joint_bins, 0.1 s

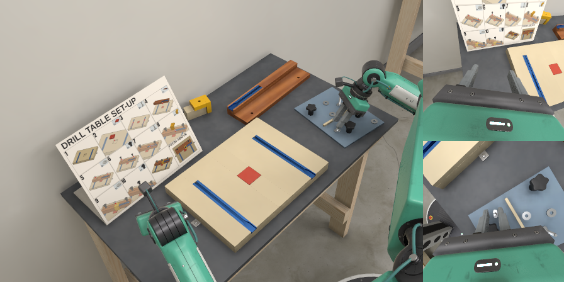R joints -30 36 41 133 -113 93 -30, 344 -455 877, 37 26 -89, 58 -82 0, 21. L joints 49 36 -34 98 -116 71 -9, 719 184 1019, 53 -52 -67, -71 -70 -2, 70. Torso joints 632. Base. Camera 251 758 2013, 31 -62 -72, -93 -37 -7

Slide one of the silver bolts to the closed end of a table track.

127 127 125 126 125 125 126 49 128 128 128 128 128 128 128 162 128 128 128 128
